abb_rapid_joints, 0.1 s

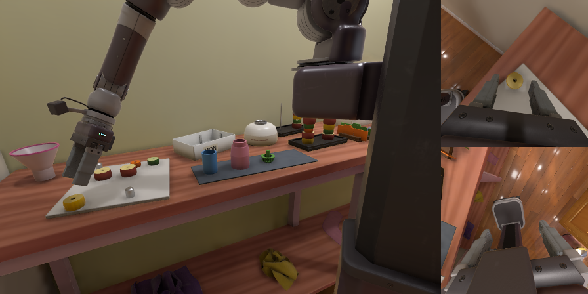R joints -13 1 24 123 0 32 13, 325 -123 1108, 0 0 -100, 0 -100 0, 94. L joints 113 63 11 71 -63 31 -68, -246 660 943, -53 9 -84, 17 98 0, 58. Torso joints 832. Base. Camera -460 147 1141, 82 48 -31, 49 -87 -5
T_ROB_R: MoveAbsJ [-13.3,1.2,23.8,123.3,0.1,31.8,13.2], vmax, fine, tool0;
T_ROB_R: g_MoveTo 94.0;
T_ROB_L: MoveAbsJ [112.5,63.2,11.1,71.4,-63.1,30.9,-67.8], vmax, fine, tool0;
T_ROB_L: g_MoveTo 58.4;
Set_torso [831.8];
Set_base [0.0,0.0,0.0];

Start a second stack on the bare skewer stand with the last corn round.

T_ROB_R: MoveAbsJ [-13.3,1.3,23.8,123.3,0.0,31.7,13.3], vmax, fine, tool0;
T_ROB_L: MoveAbsJ [113.5,66.2,10.4,68.4,-63.5,30.6,-68.5], vmax, fine, tool0;
Set_base [0.1,0.0,0.0];
